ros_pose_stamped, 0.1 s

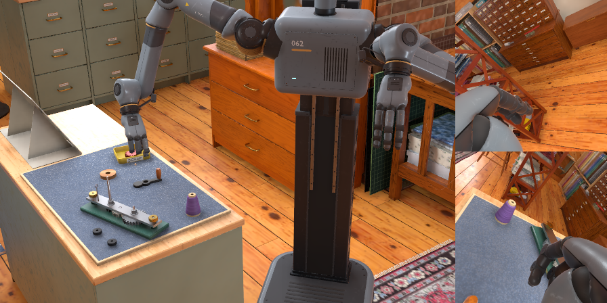R 237 -570 128, -1 1 -100, 86 51 0, 12, tips 18 26 107, 26 66 106, 6 44 73, -13 40 64. L 559 216 435, 0 1 -100, -100 1 0, 96, tips 17 13 122, 29 -106 123, 6 -107 125, -18 -107 121. Base. Camera 1977 252 1094, -85 -26 -45, -27 96 -3
right_pose: {position: {x: 0.2372, y: -0.5697, z: 0.1282}, orientation: {x: -0.496, y: -0.868, z: -0.002, w: 0.006}}
right_gripper: {position: 0.0123}
right_thumb: {thumb_x: 0.0180, thumb_y: 0.0261, thumb_z: 0.1068}
right_index: {index_x: 0.0258, index_y: 0.0658, index_z: 0.1062}
right_middle: {middle_x: 0.0056, middle_y: 0.0439, middle_z: 0.0726}
right_ring: {ring_x: -0.0132, ring_y: 0.0404, ring_z: 0.0644}
left_pose: {position: {x: 0.5591, y: 0.2157, z: 0.4348}, orientation: {x: -0.704, y: 0.710, z: 0.004, w: 0.002}}
left_gripper: {position: 0.0960}
left_thumb: {thumb_x: 0.0169, thumb_y: 0.0127, thumb_z: 0.1220}
left_index: {index_x: 0.0291, index_y: -0.1060, index_z: 0.1235}
left_middle: {middle_x: 0.0056, middle_y: -0.1069, middle_z: 0.1246}
left_ring: {ring_x: -0.0180, ring_y: -0.1070, ring_z: 0.1210}
base: {forward: 0.0000, left: 0.0000, turn_left: 0.000}

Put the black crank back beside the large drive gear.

right_pose: {position: {x: 0.2377, y: -0.5698, z: 0.1112}, orientation: {x: -0.496, y: -0.868, z: -0.002, w: 0.000}}
right_gripper: {position: 0.0284}
right_thumb: {thumb_x: 0.0175, thumb_y: 0.0155, thumb_z: 0.1079}
right_index: {index_x: 0.0271, index_y: 0.0774, index_z: 0.1094}
right_middle: {middle_x: 0.0056, middle_y: 0.0439, middle_z: 0.0751}
right_ring: {ring_x: -0.0132, ring_y: 0.0406, ring_z: 0.0671}
left_pose: {position: {x: 0.5592, y: 0.2157, z: 0.4348}, orientation: {x: -0.704, y: 0.710, z: 0.004, w: 0.002}}
